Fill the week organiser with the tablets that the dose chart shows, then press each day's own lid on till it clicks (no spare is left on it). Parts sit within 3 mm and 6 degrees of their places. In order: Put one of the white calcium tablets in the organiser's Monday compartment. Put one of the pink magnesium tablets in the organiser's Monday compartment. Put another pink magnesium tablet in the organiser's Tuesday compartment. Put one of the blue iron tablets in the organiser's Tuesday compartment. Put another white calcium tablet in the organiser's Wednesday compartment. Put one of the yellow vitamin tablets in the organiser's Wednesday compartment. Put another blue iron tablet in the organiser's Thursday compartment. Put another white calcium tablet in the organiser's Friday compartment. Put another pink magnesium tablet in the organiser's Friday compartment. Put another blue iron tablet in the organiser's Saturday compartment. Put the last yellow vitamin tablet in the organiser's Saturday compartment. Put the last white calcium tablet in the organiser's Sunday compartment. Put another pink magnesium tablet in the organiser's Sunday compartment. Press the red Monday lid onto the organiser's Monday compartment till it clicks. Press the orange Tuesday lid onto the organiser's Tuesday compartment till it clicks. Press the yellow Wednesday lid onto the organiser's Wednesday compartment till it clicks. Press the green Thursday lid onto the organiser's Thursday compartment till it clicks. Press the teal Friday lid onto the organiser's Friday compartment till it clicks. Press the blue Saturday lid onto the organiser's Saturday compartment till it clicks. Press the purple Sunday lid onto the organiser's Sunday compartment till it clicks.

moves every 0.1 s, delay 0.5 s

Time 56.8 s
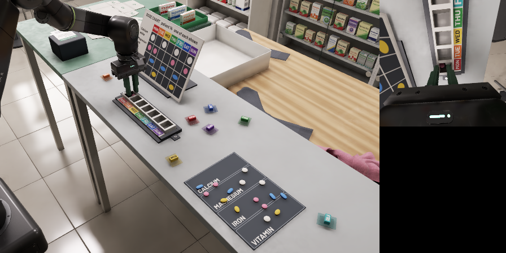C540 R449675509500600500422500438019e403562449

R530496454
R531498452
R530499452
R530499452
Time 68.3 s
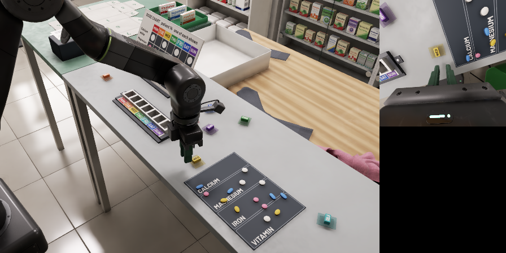C540 R500670418500600501546501411016e432550404

hold
hold
hold
R498499501
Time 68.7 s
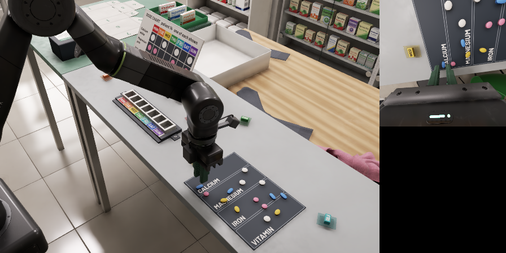C540 R507673406500600500556500417016e437553399

hold
R498499501
hold
hold
hold
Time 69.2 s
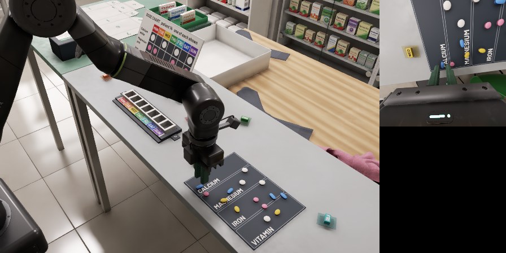C540 R506673406500600500556500417016e437553400

R497506499500505500500
R496513498500509499500
R497515498500507499500
R498512499
R498509500
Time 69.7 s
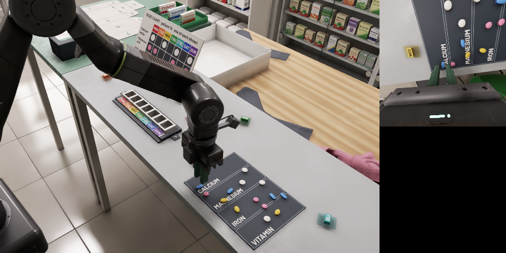C540 R506673407500600500556500417016e437553400

R498505500
R499501500
hold
R499499500500500500493
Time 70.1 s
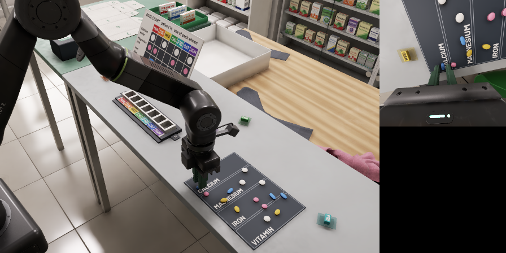C540 R505678406500600500549500413016e439555400

hold
R499500501
hold
R499499500500500500497
hold
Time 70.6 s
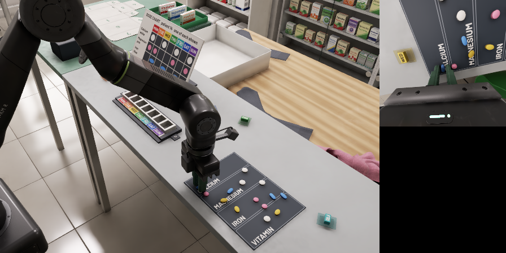C540 R505680406500600500549500413016e440555401

hold
hold
R498489501
R495479504500501500500
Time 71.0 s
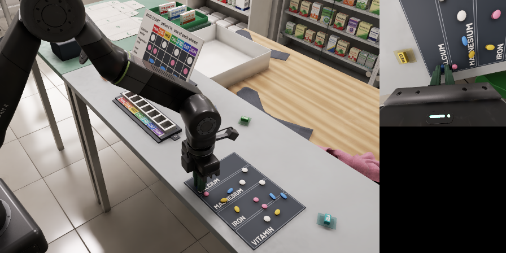C540 R505680406500600500549500413008e440556401

R485475516500506500500
R475478529500511500500
R468486539500516500500
R465495542500520500500
R465499544500522500500
R465500545501523500500
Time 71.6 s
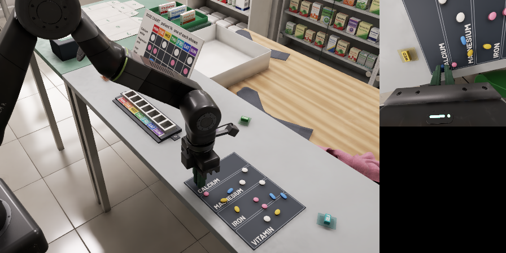C540 R504675407500600500547500412008e435551401

R466499546501523500500
R467499546500523500500
R468499547500522500500
R469500547501522500500
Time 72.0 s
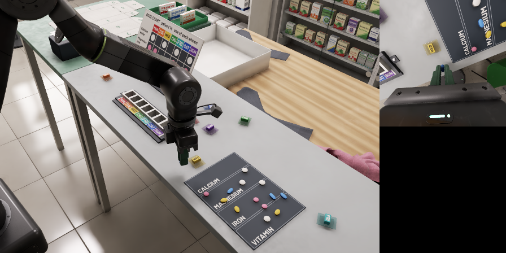C540 R491670424500600499523499403008e425547409

R471500547501523500500
R472500548501523500500
R474499550501522500500
R476499551500522501500
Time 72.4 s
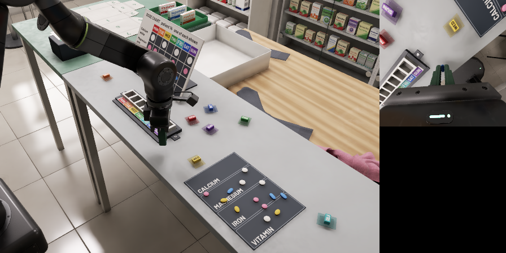C540 R476670444501600499489499401008e416545418

R480499552500523501500
R482500552501522500500
R486501553501520500500
R491503551501517500500
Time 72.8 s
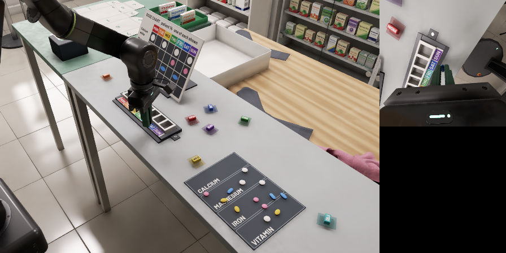C540 R464670465501600500457500410008e409547427

R496509537501510500500
R498513521501504500500
R499509508
R500503502
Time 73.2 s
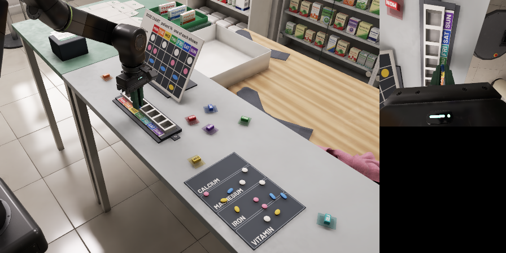C540 R455670488500600500430500428008e405553439

hold
hold
R500499498
hold
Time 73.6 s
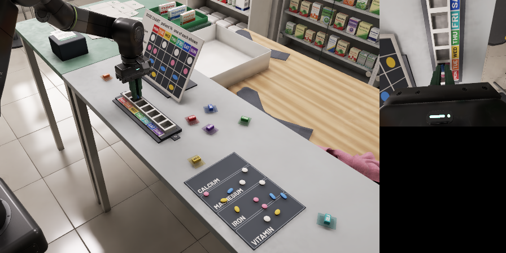C540 R454675502500600500422500438008e406560446

R500499498
R501499497
hold
hold
hold
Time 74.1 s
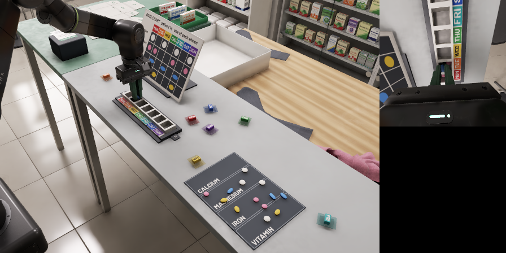C540 R454675502500600500422500438008e406560446

R500499499500500500506
hold
hold
hold
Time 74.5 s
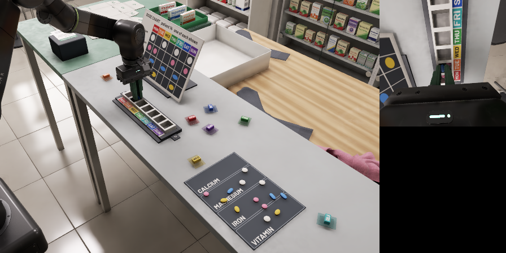C540 R454675502500600500422500438008e406559446

R499499499
hold
R502496497
R509489490
R518485481500500500512
R528489471
R535495464
